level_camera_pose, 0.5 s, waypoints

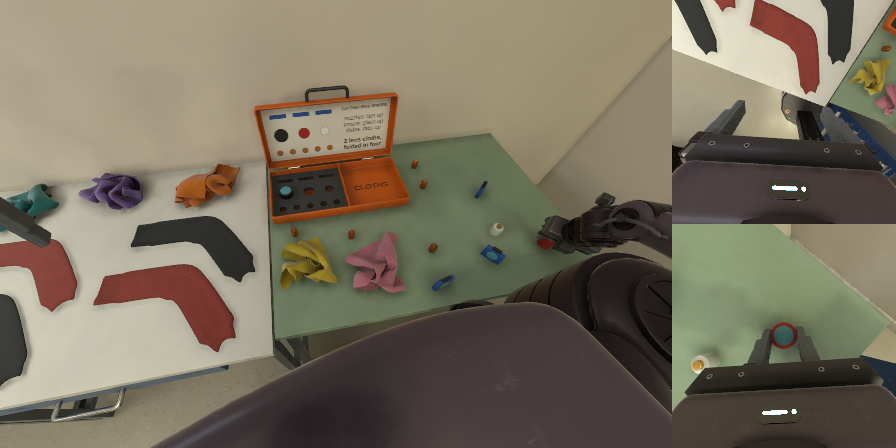R 594 605 379, 28 87 41, 83 0 -56, 35. L -416 262 143, 0 100 0, 89 0 45, 110. Base. Head -26 54. Camera 639, 0 81 58, 100 0 0
R648651345528587541583500444035 L396566286500600500589500545110 B500500500 E500500

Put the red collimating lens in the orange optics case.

R643634347526587543586500449032 L396566286501600500589500545110
